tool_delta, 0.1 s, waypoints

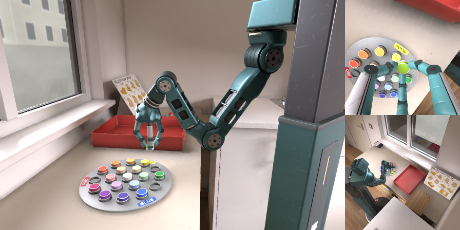R -86 326 746, 0 100 0, 94 0 -34, 24, tips 0 -21 152, 20 11 153, -15 9 152. Base. Camera 1239, 0 27 96, 100 1 0

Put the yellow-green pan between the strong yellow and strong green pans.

R475532532500500505486t501512495i486489493m512493494 B500500500
